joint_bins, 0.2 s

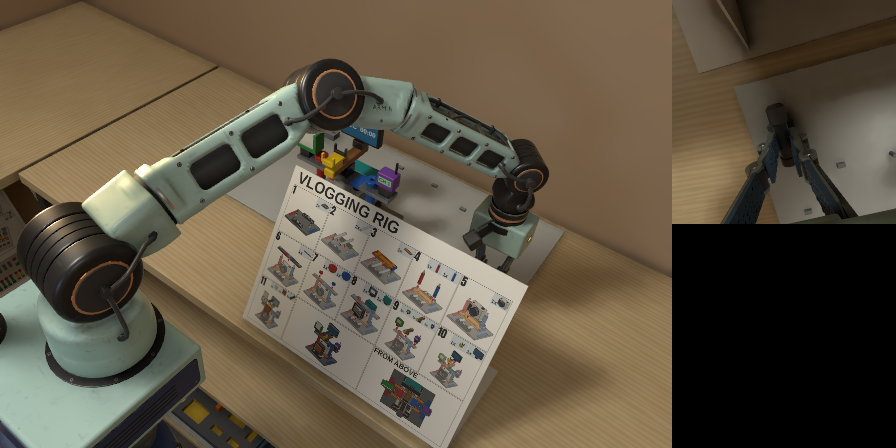R joints 9 71 -38 59 41 62 -48, 608 -298 44, 0 -1 -100, -2 100 -1, 18. Torso joints 420. Base. Camera -195 -510 912, 60 42 -69, 61 -79 5

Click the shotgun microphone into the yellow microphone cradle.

127 117 126 130 123 137 130 0 128 128 128 128
